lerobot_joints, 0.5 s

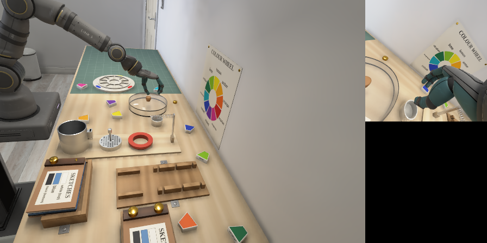R joints -6 17 -11 104 -7 9 12, 595 -40 938, 22 -3 -98, 96 -17 22, 33, tips 13 16 105, 20 62 105, 5 63 106. Torso joints 467. Base. Camera 437 -879 1350, 29 79 -54, 95 -27 13
{"j1.pos": -5.5, "j2.pos": 16.9, "j3.pos": -11.3, "j4.pos": 104.4, "j5.pos": -6.8, "j6.pos": 9.4, "j7.pos": 12.3, "grip.pos": 42, "thumb_x.pos": 12.6, "thumb_y.pos": 16.3, "thumb_z.pos": 104.6, "index_x.pos": 19.9, "index_y.pos": 62.0, "index_z.pos": 105.4, "middle_x.pos": 5.2, "middle_y.pos": 62.7, "middle_z.pos": 105.5, "t1.pos": 467.4, "forward.pos": 0.0, "left.pos": 0.0, "turn_left.pos": 0.0}

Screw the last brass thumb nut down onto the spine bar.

{"j1.pos": -6.7, "j2.pos": 48.5, "j3.pos": -1.8, "j4.pos": 62.2, "j5.pos": -4.2, "j6.pos": 21.0, "j7.pos": 8.7, "grip.pos": 41, "thumb_x.pos": 13.2, "thumb_y.pos": 16.4, "thumb_z.pos": 104.6, "index_x.pos": 19.9, "index_y.pos": 62.2, "index_z.pos": 105.6, "middle_x.pos": 5.2, "middle_y.pos": 63.0, "middle_z.pos": 105.5, "t1.pos": 467.4, "forward.pos": 0.0, "left.pos": 0.0, "turn_left.pos": 0.0}
